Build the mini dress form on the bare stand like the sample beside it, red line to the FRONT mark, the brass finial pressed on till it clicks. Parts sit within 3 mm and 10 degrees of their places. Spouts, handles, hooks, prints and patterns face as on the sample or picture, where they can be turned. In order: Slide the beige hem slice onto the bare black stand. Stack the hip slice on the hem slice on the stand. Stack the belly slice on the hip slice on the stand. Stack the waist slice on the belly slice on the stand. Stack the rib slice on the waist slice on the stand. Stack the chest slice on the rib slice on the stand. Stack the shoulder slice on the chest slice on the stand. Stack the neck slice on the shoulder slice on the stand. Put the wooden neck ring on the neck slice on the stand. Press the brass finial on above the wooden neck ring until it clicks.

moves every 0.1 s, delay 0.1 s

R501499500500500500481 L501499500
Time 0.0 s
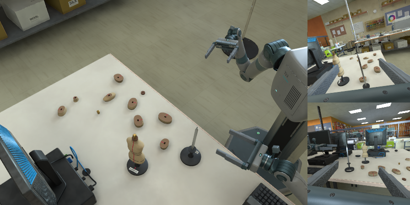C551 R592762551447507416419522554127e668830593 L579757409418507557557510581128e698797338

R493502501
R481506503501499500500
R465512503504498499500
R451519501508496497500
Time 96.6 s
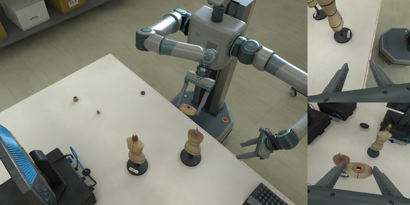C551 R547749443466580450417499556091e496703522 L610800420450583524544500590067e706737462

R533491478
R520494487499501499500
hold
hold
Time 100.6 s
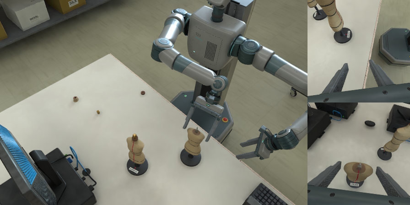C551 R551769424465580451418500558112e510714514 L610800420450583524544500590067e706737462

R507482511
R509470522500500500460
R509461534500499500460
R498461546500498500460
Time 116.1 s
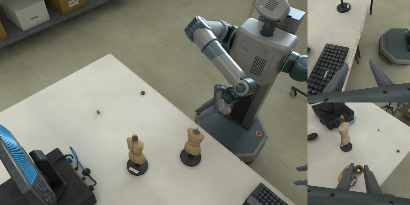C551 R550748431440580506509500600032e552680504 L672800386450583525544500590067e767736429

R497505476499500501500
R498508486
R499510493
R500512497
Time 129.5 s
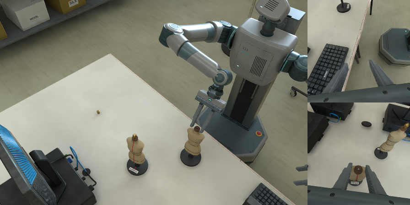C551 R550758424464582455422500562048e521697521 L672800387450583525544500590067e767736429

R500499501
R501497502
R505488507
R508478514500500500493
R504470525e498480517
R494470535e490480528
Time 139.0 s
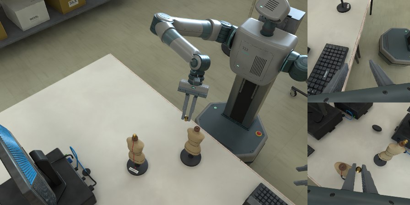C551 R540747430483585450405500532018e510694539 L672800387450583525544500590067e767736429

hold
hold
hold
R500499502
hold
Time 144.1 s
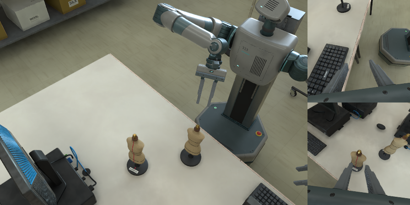C551 R558738446483585450405500532039e513684544 L672800387450583525544500590067e767736429

hold
hold
hold
hold
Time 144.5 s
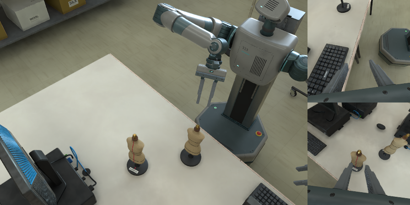C551 R558738446483585450405500532039e513684544 L672800387450583525544500590067e767736429

done
